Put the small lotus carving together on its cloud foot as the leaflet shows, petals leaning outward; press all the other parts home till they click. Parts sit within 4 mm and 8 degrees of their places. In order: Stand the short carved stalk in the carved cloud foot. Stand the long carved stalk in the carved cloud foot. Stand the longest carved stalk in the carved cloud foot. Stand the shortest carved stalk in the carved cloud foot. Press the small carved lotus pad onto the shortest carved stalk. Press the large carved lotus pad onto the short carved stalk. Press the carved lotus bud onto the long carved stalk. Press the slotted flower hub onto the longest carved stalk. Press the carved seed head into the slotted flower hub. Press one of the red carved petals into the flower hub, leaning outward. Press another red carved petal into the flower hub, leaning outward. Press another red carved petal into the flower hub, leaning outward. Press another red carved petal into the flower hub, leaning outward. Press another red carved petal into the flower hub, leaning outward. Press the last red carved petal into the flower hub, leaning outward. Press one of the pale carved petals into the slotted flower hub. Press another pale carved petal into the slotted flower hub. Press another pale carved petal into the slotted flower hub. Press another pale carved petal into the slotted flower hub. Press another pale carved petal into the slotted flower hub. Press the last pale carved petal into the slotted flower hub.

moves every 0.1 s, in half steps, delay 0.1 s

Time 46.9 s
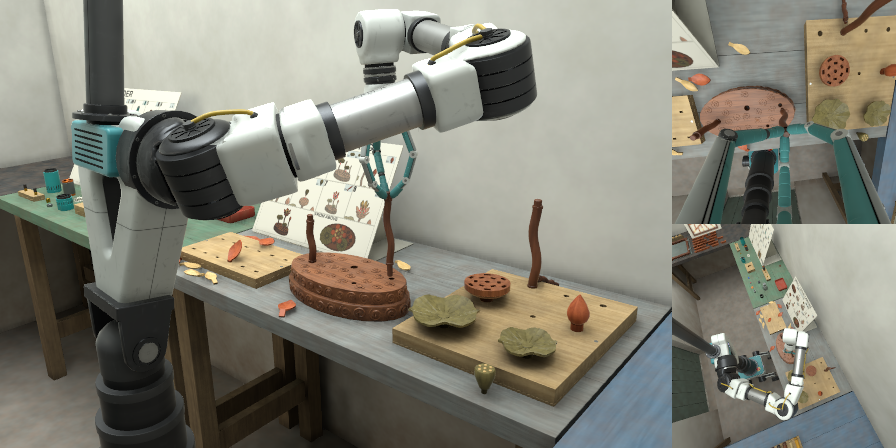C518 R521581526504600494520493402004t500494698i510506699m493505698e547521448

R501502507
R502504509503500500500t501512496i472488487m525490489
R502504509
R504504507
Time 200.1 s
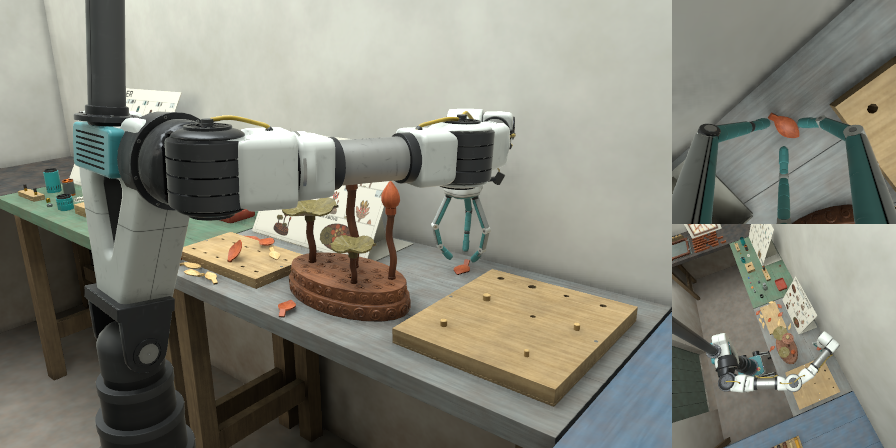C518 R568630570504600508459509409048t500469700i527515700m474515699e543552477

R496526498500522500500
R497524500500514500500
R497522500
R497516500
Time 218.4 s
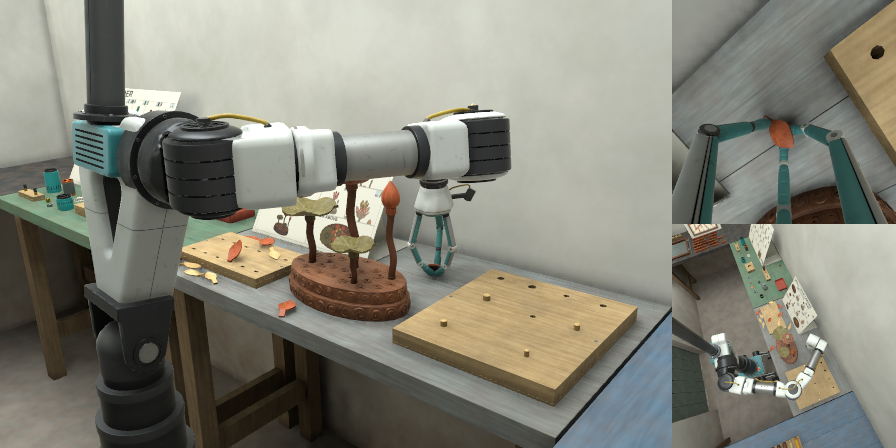C518 R550636562503600508465509407016t500470699i506503700m494503699e547548468

R501480507
R500482506
hold
R497494503
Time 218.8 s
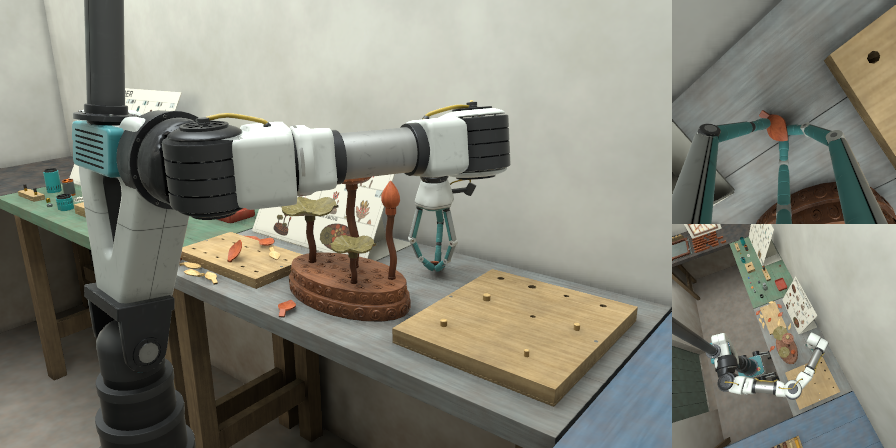C518 R551633563503600508465509407016t500470699i506503700m494503699e547547468

hold
hold
Rt500503500i497498500m502499500
Rt500505500i496498500m504498500
Rt500505500
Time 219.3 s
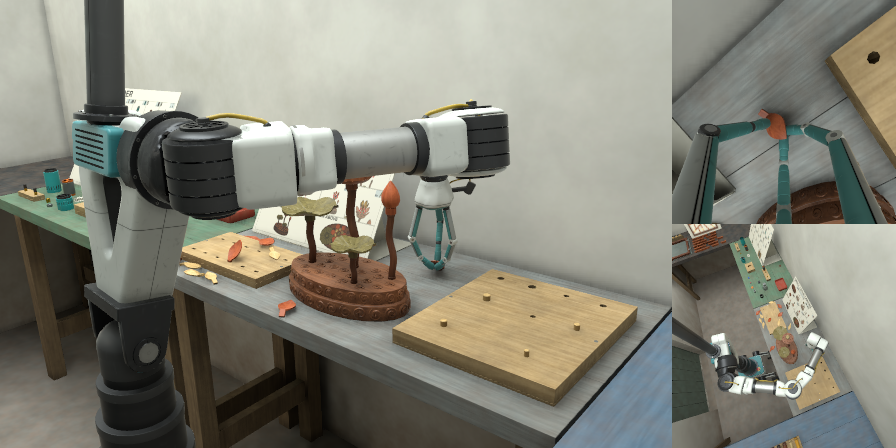C518 R551633563503600508465509407015t500471699i506503700m494503699e547547469

Rt500501500i497498499m502499499
Rt500505498i490495495m508496496
Rt500510497i484491492m515492493
Rt500513496i481490490m518491491
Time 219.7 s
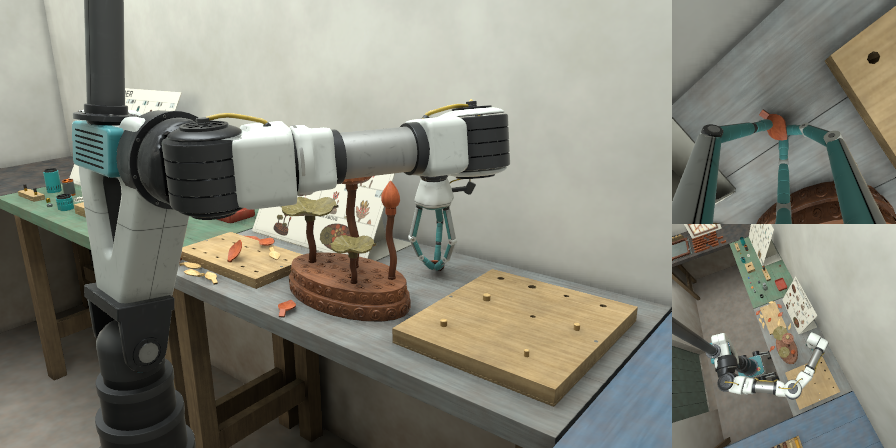C518 R551633563503600508465509407011t500474699i505502700m495502700e547546469

Ri482491491
Rt500509498i481491491m518492492
Ri481492492
hold
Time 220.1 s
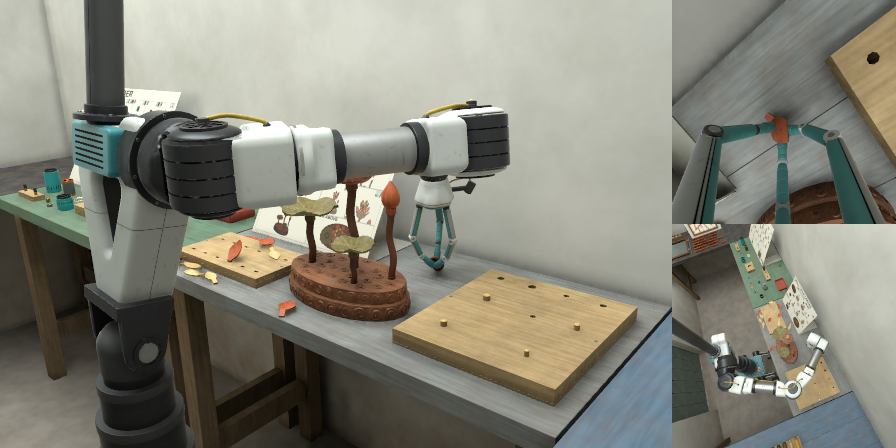C518 R551633563503600509465509407006t500479697i504500699m496499698e547546468

hold
R497494500
R497486500
R497476500
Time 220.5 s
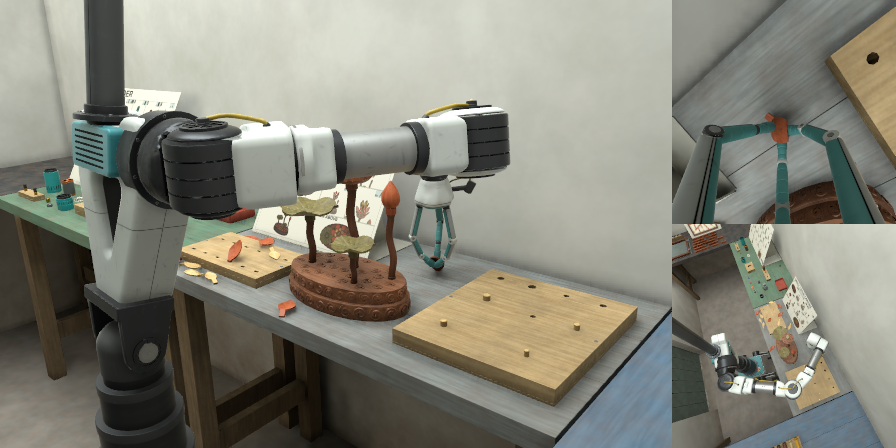C518 R551632563503600509465509407006t500479697i504499699m496499698e547546468

R497468500t500508498
R497464500t500508498
R497466500
R497476500
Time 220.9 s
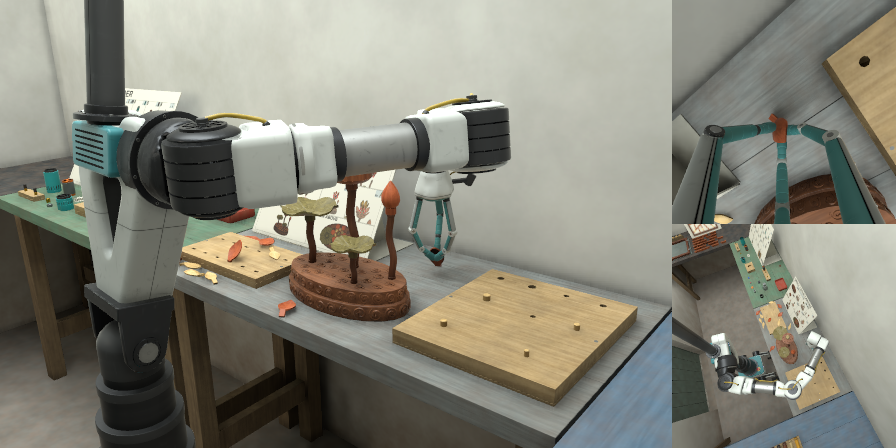C518 R551628563503600508465509407006t500480697i503499699m496498698e547544468

Rt500508498
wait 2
Ri481492491
hold
R497498500501506501500
